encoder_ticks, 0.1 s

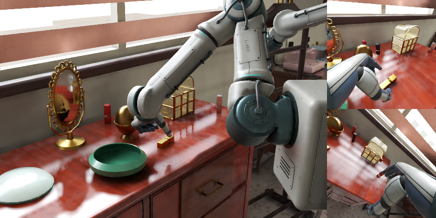R joints 153 3 39 91 -11 -39 12, 539 85 175, -1 -1 -100, 76 65 -1, 93, tips 15 -10 122, 21 103 119, 4 105 123, -13 105 119, -28 101 98. L joints 140 -9 -64 139 -98 90 71, 381 398 59, 35 -49 -80, -82 -58 1, 37, tips 15 -9 122, 15 -85 123, 6 -36 86, -9 -32 78, -18 -32 70. Torso joints 684. Camera -671 431 508, 94 -4 -34, -4 -100 1
3790,2080,2490,3089,1918,1609,2187,93,15,-10,122,21,103,119,4,105,123,-13,105,119,-28,101,98,3637,1943,1324,3629,938,3070,2851,37,15,-9,122,15,-85,123,6,-36,86,-9,-32,78,-18,-32,70,684

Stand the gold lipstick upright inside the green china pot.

3790,2079,2490,3087,1918,1609,2187,93,15,-10,122,21,103,119,4,105,123,-13,105,119,-28,101,98,3629,1952,1334,3629,951,3068,2837,34,15,-11,122,15,-81,123,6,-36,86,-9,-32,78,-18,-32,71,684
